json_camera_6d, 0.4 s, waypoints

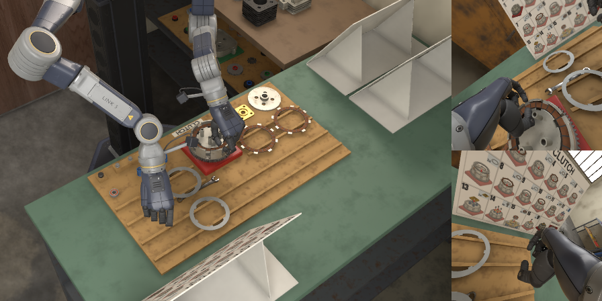R -151 164 1442, -3 64 76, 22 75 -62, 13, tips 17 27 107, 18 66 107, 6 44 74, -10 40 66, -21 39 59. L -8 -5 1620, -8 71 70, -63 -58 51, 5, tips 18 -32 107, 19 -60 108, 7 -45 63, -11 -43 56, -22 -42 51. Base. Camera 1303, 3 -65 -76
{"right": {"position": [-0.151, 0.164, 1.442], "rotation": [0.975, -0.149, 0.163, 0.219, 0.751, -0.623], "gripper": 0.013, "thumb": [0.017, 0.027, 0.107], "index": [0.018, 0.066, 0.107], "middle": [0.006, 0.044, 0.074], "ring": [-0.010, 0.040, 0.066], "little": [-0.021, 0.039, 0.059]}, "left": {"position": [-0.008, -0.005, 1.620], "rotation": [-0.769, 0.406, -0.494, -0.635, -0.577, 0.513], "gripper": 0.005, "thumb": [0.018, -0.032, 0.107], "index": [0.019, -0.060, 0.108], "middle": [0.007, -0.045, 0.063], "ring": [-0.011, -0.043, 0.056], "little": [-0.022, -0.042, 0.051]}, "base": [0.000, 0.000, 0.000]}

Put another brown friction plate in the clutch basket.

{"right": {"position": [-0.151, 0.164, 1.442], "rotation": [0.975, -0.149, 0.163, 0.219, 0.751, -0.623], "gripper": 0.014, "thumb": [0.017, 0.027, 0.106], "index": [0.018, 0.066, 0.107], "middle": [0.007, 0.044, 0.073], "ring": [-0.010, 0.040, 0.066], "little": [-0.021, 0.040, 0.059]}, "left": {"position": [-0.008, -0.005, 1.620], "rotation": [-0.769, 0.406, -0.494, -0.635, -0.578, 0.513], "gripper": 0.007, "thumb": [0.018, -0.030, 0.107], "index": [0.019, -0.061, 0.108], "middle": [0.007, -0.044, 0.063], "ring": [-0.010, -0.043, 0.056], "little": [-0.022, -0.042, 0.051]}, "base": [0.000, 0.000, 0.000]}
